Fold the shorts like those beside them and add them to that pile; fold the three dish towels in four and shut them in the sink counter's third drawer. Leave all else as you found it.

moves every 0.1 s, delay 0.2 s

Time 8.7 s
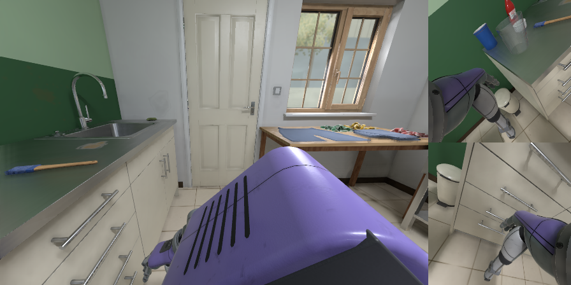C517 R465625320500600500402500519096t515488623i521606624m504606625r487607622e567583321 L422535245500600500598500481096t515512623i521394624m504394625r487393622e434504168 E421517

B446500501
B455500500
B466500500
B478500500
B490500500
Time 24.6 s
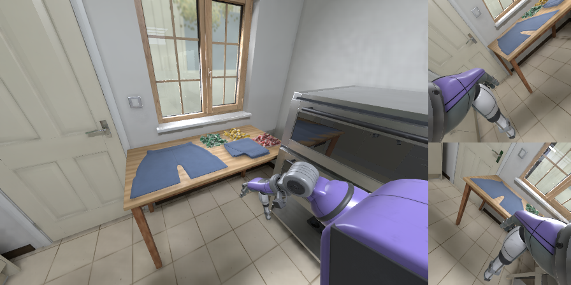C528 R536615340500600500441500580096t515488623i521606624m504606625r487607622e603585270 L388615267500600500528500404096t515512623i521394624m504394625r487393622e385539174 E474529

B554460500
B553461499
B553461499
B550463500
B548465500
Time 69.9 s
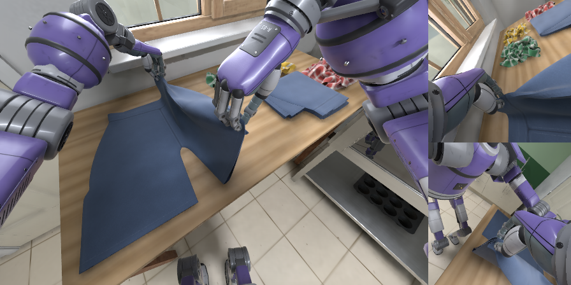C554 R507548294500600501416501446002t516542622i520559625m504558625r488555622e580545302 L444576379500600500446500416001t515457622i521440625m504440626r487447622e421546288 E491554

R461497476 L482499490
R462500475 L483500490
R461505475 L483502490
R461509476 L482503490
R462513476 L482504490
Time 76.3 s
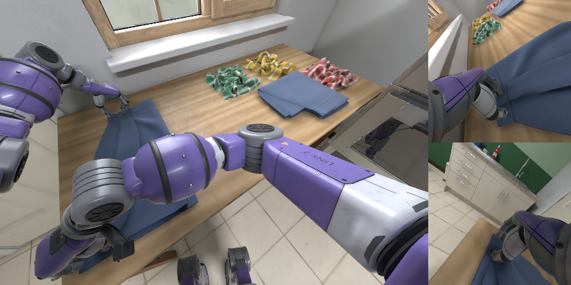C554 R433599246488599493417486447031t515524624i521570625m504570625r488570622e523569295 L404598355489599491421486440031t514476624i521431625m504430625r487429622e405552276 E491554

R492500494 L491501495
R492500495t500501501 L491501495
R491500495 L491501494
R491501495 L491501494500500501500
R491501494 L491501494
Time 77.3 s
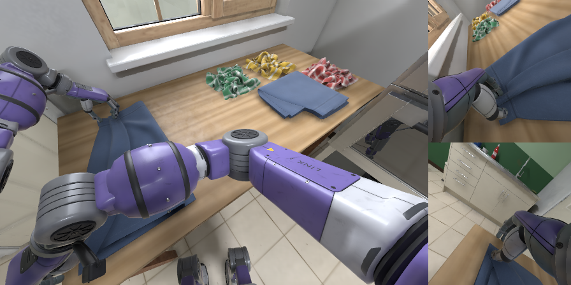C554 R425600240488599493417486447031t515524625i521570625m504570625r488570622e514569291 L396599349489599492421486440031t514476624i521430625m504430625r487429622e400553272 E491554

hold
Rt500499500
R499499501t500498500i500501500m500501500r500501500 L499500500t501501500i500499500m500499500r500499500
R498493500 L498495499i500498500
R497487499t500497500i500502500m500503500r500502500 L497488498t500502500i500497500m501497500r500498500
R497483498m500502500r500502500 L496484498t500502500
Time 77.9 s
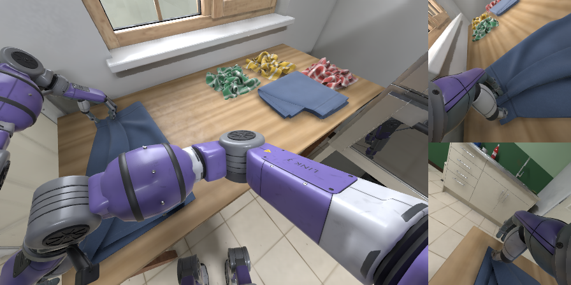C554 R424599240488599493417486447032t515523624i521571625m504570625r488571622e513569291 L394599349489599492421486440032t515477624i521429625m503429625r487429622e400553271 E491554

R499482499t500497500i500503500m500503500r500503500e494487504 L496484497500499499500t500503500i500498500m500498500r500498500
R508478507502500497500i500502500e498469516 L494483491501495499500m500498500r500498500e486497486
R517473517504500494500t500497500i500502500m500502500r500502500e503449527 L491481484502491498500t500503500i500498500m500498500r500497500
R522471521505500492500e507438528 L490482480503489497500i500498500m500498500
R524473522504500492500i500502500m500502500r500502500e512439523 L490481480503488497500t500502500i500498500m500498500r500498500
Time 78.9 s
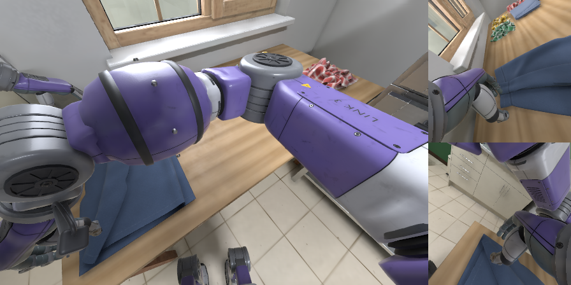C554 R441580255499600500414500449043t515518624i521576625m504576625r487576622e527538308 L387580335496600497440495420045t515483624i521423625m504423625r487423622e384552249 E491554

R540498530500504500500t500499500i500501500m500501500r500501500 L491482481502489498500
R540498530500503500500i500501500r500501500 L494489488502493499500
R540498530500503499500t500498500i500501500m500501500r500501500e551496499 L498496496
R540499530500503499500i500501500r500501500
R540498530500504499500i500501500m500501500r500501500
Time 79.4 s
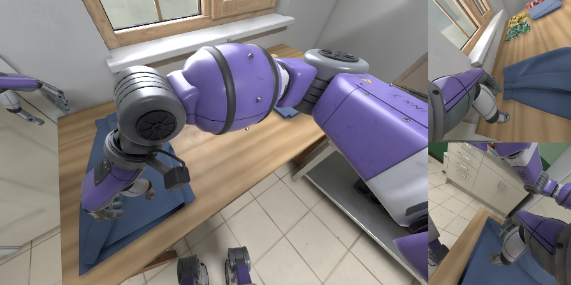C554 R462578271499600500411499454045t515517624i521577625m504577626r487577622e555539310 L383573327499600500454500411051t515486624i521420625m504420625r487419622e379550238 E491554

R539498529500504499500r500501500
R539498530500503499500t500499500i500501500m500501500r500501500
R540498530500503499500r500501500
R539498529500504499500t500499500i500501500m500501500r500501500e539496482
R539498529500504500500i500501500r500501500e536494480
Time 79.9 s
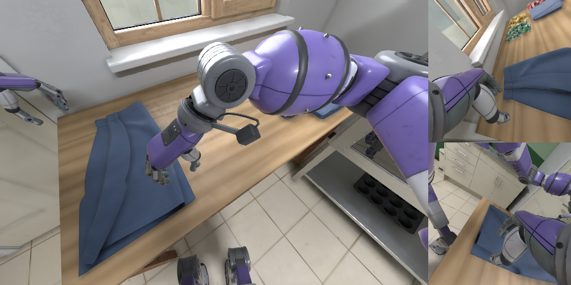C554 R484577287499600500408499460048t515515624i521578625m504578626r487579622e580539303 L383572327499600500454500411051t515486624i521420625m504419625r487419622e380550239 E491554

R539498530500503500500t500499500i500501500m500501500r500501500
R539498530500503499500i500501500r500501500
R539498529500504499500t500498500i500501500m500501500r500501500
R540497529500504499500i500501500r500501500
R537498527500503500500
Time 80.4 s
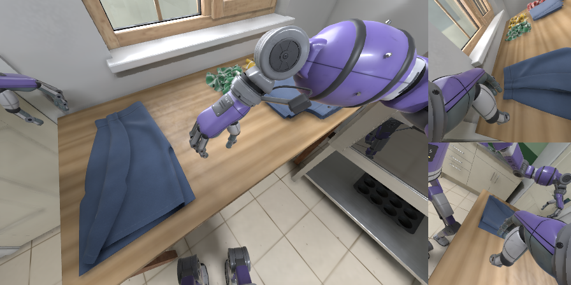C554 R507576304500600500406500467051t515514624i521579625m504579626r487580622e598537292 L383573327499600500454500411051t515486624i521420625m504419625r487419622e380550239 E491554

R523499517
hold
R500500501
hold
L503501500500499500500t500503500i500498500m500498500r500498500
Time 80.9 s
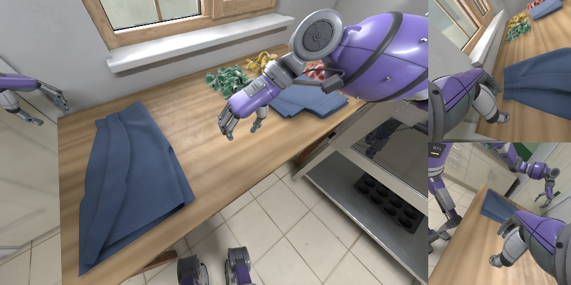C554 R517575312499600500405499470052t515513624i521580625m504580626r487581622e603537287 L383573327499600500454500411051t515486624i521420625m504419625r487419622e380550239 E491554

L515505500500493500500t500505500i500496500m500496500r500495500
R500500500 L528509500500486500500t500502500i500498500m500498500r500498500
L536510499500483499500t501506500i500494500m500494500r500494500
L537510499501482499500t501502500i500498500m500498500r500498500
L536511500501482500500t500507500i500493500m500493500r500493500
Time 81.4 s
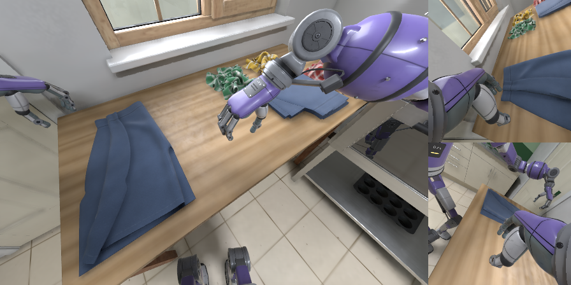C554 R517575312500600500405500470052t515513624i521580625m504580626r487581622e603537287 L390575327499600500467500406058t514490624i521417625m504417625r487416622e379551235 E491554

L536511500500483500500t500502500i500498500m500498500r500498500
L537511500500483499500t500507500i500493500m500493500r500493500
L537511500500482499500t500503500i500498500m500498500r500498500
L537511500500482500500t500508500i500493500m500493500r500493500
L536511500500482500500t500503500i500497500m500497500r500497500
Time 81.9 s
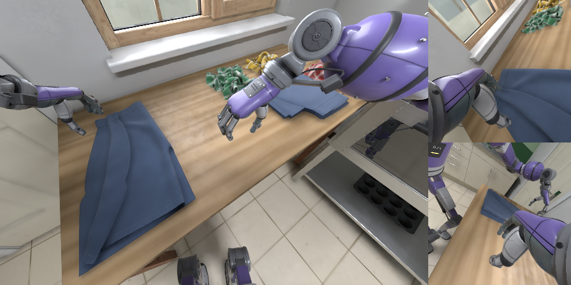C554 R517575312500600500405500470052t515513624i521580625m504580626r487581622e603537287 L410581326500600501498501400073t515497625i521409626m504409625r487408622e382557237 E491554

L536511500500483500500t500507500i500492500m500492500r500493500
L535510500500483500500t500510499i500493500m500489500r500489500
L527511500501486500500t500510499i500494500m500490500
L519513499500490500500i500495499
L514514498500492500500
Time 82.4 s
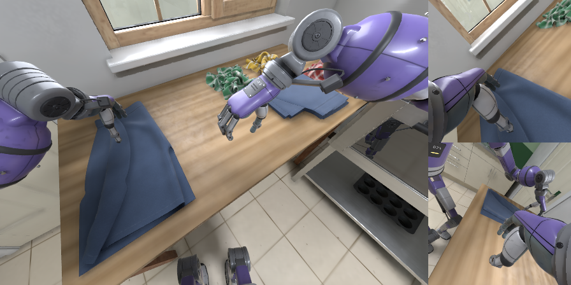C554 R517575312500600500405500470052t515513624i521580625m504580626r487581622e603537287 L428587326499600501530501405096t515509624i521398626m504397626r487396622e391567249 E491554

L514514499500493500500
L514514499500493500500
L513514499500493500500e510508507
L508512499500495500500
L502510499
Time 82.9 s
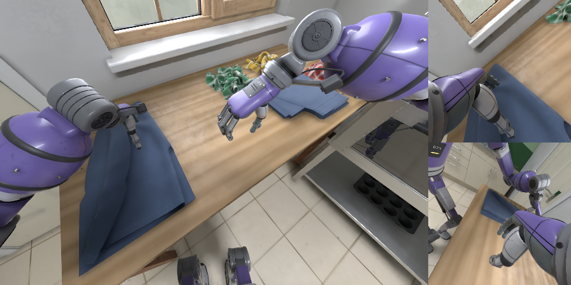C554 R517575312500600500405500470052t515513624i521580625m504580626r487581622e603537287 L436594326499600501544501410096t515512623i521395624m504394626r487394622e398573253 E491554

L500510500
L500509500
L500505500
L500502500
hold
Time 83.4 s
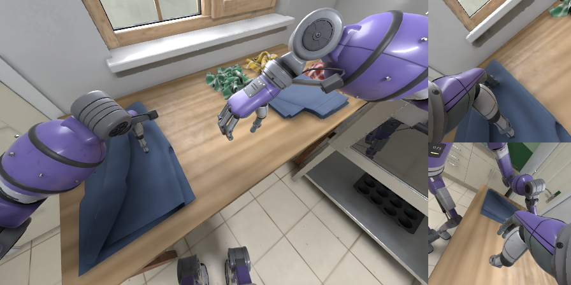C554 R517575312500600500405500470052t515513624i521580625m504580626r487581622e603537287 L438599325499600501547501412096t515512623i521395624m504394626r487394622e398575252 E491554

hold
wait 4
L500501500
L500502500
L500503500
L500503500
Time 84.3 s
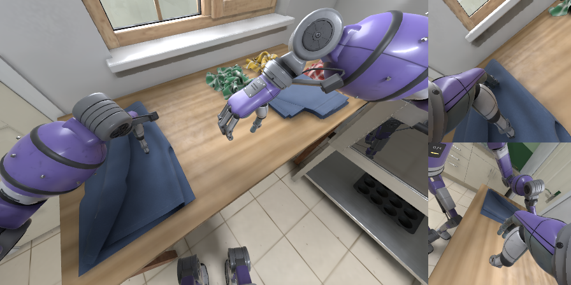C554 R517575312500600500405500470052t515513624i521580625m504580626r487581622e603537287 L438599326499600501547501411096t515512623i521395624m504394626r487394622e398575252 E491554

hold
hold
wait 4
L496500497
L492500495
L490500493
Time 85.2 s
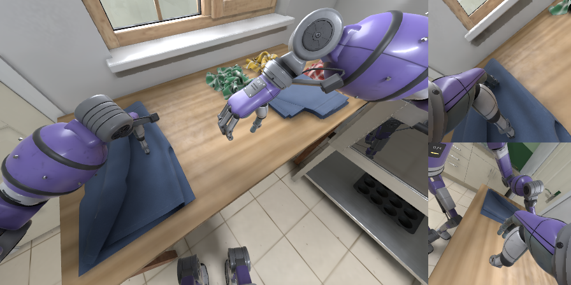C554 R517575312500600500405500470052t515513624i521580625m504580626r487581622e603537287 L437600325499600501547501411096t515512623i521395624m504394626r487394622e398575251 E491554

L489499493
L489500494
L490500494
L490500493
L489500493
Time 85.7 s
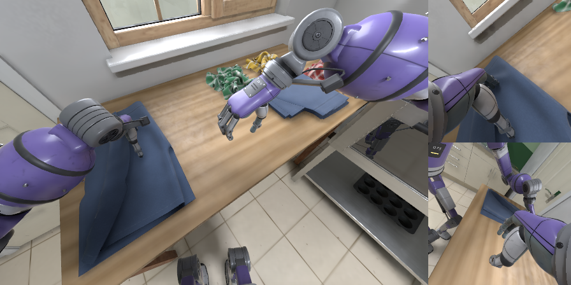C554 R517575312499600500405499470052t515513624i521580625m504580626r487581622e603537287 L432600322499600501547501411096t515512623i521395624m504394626r487394622e394573246 E491554

L489500494
L490500494
L490500493
L490500493
L489500494
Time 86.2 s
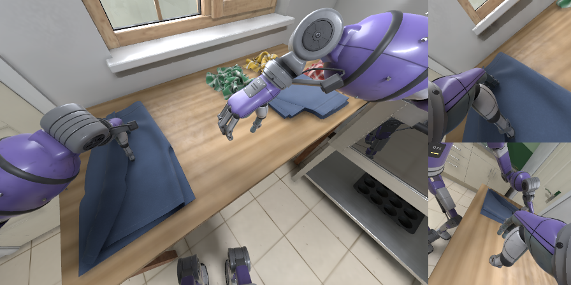C554 R517575312499600500405499470052t515513624i521580625m504580626r487581622e603537287 L427600318499600501546501411096t515512623i521395624m504394626r487394622e389571240 E491554

L490500494
L494500496
hold
hold
hold
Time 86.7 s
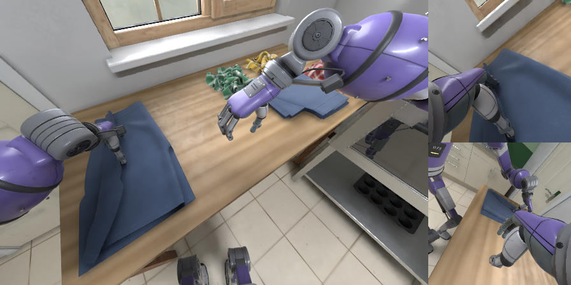C554 R517575312500600500405499470052t515513624i521580625m504580626r487581622e603537287 L422600316499600501546501411096t515512623i521395624m504394625r487393622e387568236 E491554

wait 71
L495500496
L490500493e491489489
L488500491
L489501491
L489501492
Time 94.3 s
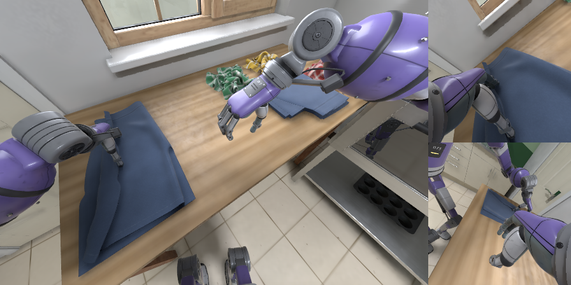C554 R517575312499600500405499470052t515513624i521580625m504580626r487581622e603537287 L419600313499600501546501411096t515512623i521395624m504394625r487393622e384565232 E491554

L489500492
L488500491
L489500491
L489500491
L489501491
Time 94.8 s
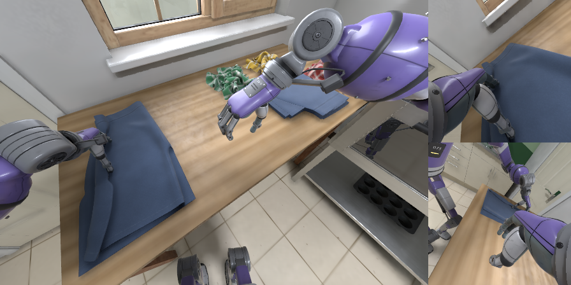C554 R517575312499600500405499470052t515513624i521580625m504580626r487581622e603537287 L413600309499600501547502411096t515512623i521395624m504393625r487393622e380558225 E491554

L488500492
L489500492
L489501492
L489500492
L488500492
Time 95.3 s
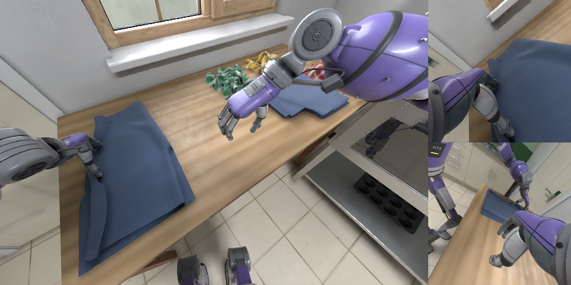C554 R517575312499600500405499470052t515513624i521580625m504580626r487581622e603537287 L407601304499600501546501411096t515512623i521395624m504393625r487393622e377549219 E491554

L489500491
L489501491
L489500492i499500500
L488500492
L489501492
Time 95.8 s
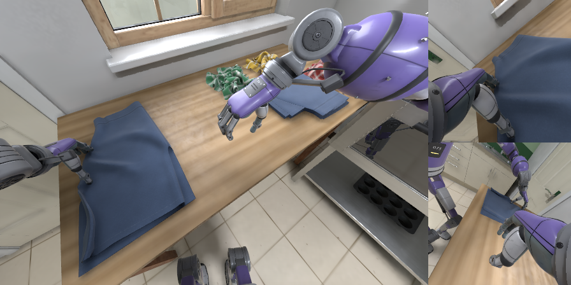C554 R517575312499600500405499470052t515513624i521580625m504580626r487581622e603537287 L401601300499600501546501411096t515512623i521394624m504394625r487393622e374536214 E491554

L489501492
L489500492
L487496491
L486494490
L485492490
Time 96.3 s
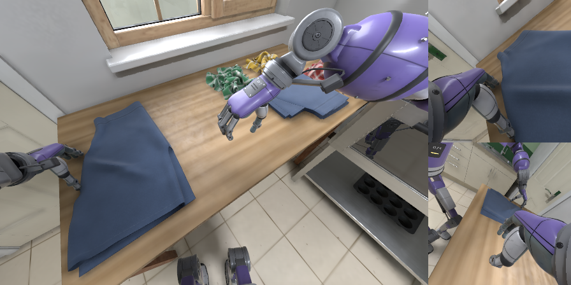C554 R517575312500600500405499470052t515513624i521580625m504580626r487581622e603537287 L395600296499600501547501412096t515512623i521394624m504394625r487393622e375520212 E491554

L485491491
L485486493
L485480495
L484477496
L484476496
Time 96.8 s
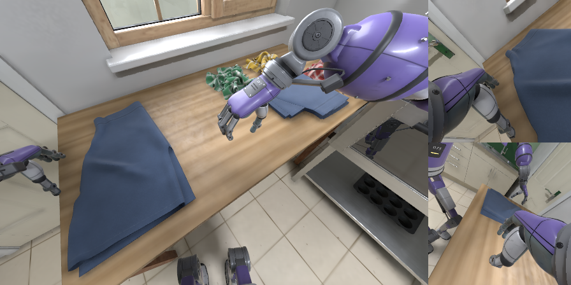C554 R517575312500600500405499470052t515513624i521580625m504580626r487581622e603537287 L387594291499600501547501412096t515512623i521394624m504394625r487393622e379504210 E491554

L484476495
L486478495
L490486497
hold
hold
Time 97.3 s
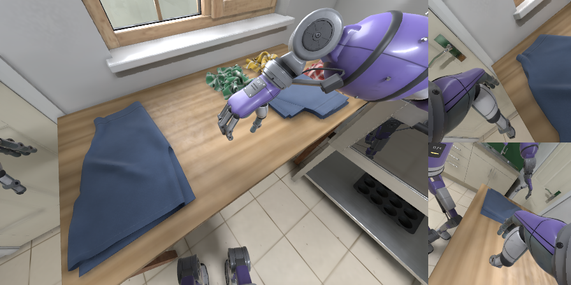C554 R517575312500600500405499470052t515513624i521580625m504580626r487581622e603537287 L380583289499600501547501412096t515512623i521394624m504394625r487393622e385489207 E491554

hold
L501500501
L501500502500501500500 B500500501
L502500503 B500500503
L503500505500501500500 B499500505
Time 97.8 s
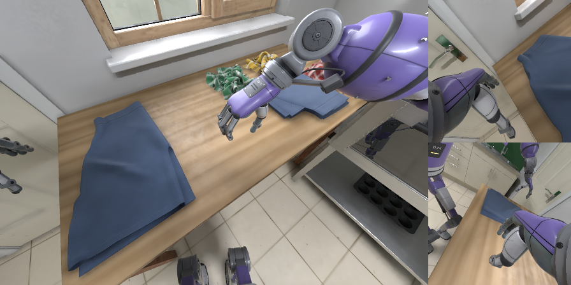C554 R517575312500600500405500470052t515513624i521580625m504580626r487581622e603537287 L380583290499600501546501411096t515512623i521394624m504394625r487393622e385489208 E491554

L504500507500501500500 B498500507
L505500509500502500500 B498500509
L506500511500502500500 B498500511
L508500514500503500500 B498499513
L508500515500503500500 B498499515
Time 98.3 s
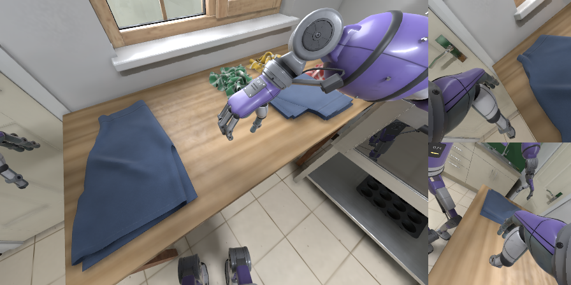C554 R517575312500600500405500470052t515513624i521580625m504580626r487581622e603537287 L382583294499600501544501410096t515512623i521394624m504394625r487393622e384491211 E491554

L510500517500503500500 B497500517
L511500518500504500500 B497500518
L512500519500504500500 B497500519
L513500520500504500500 B496499521
L515500521500504500500 B496499522
